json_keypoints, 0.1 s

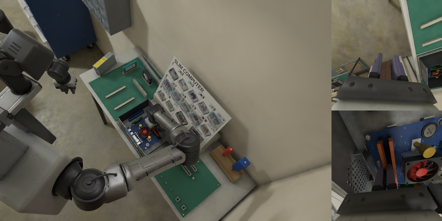R 493 -221 48, 0 0 -100, -91 41 0, 5. L 391 230 202, 0 -1 -100, 50 -87 1, 24. Base. Camera 46 -431 1254, 42 15 -90, 47 -88 8
{"right": {"points": [493.4, -221.3, 168.1, 504.1, -226.5, 48.1, 481.7, -216.3, 48.1]}, "left": {"points": [390.3, 230.5, 322.0, 401.5, 210.5, 202.2, 379.6, 248.8, 201.9]}, "base": [0.0, 0.0, 0.000]}

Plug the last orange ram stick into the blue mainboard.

{"right": {"points": [493.4, -221.0, 155.1, 502.0, -225.6, 35.1, 483.8, -217.2, 35.1]}, "left": {"points": [390.5, 231.0, 322.0, 401.7, 211.0, 202.1, 379.7, 249.6, 201.9]}, "base": [0.2, -0.1, 0.001]}
